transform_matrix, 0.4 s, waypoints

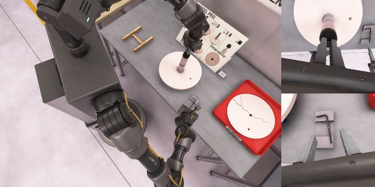R 499 -281 83, 62 31 -72, 45 -89 0, 50. L 580 4 289, 0 0 -100, 0 -100 0, 9. Base. Camera 124 -399 1086, 11 33 -94, 91 -41 -3
right matrix: 0.642 0.451 0.620 0.499 0.323 -0.893 0.314 -0.281 0.695 -0.002 -0.719 0.083; gripper: 0.050
left matrix: 1.000 0.002 0.000 0.580 0.002 -1.000 0.003 0.004 0.000 -0.003 -1.000 0.289; gripper: 0.009
base: 0.000 0.000 0.000

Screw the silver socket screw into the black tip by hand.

right matrix: 0.643 0.443 0.624 0.499 0.317 -0.897 0.309 -0.280 0.697 -0.001 -0.717 0.082
left matrix: 1.000 0.010 0.002 0.580 0.010 -1.000 0.003 0.003 0.002 -0.003 -1.000 0.290; gripper: 0.024
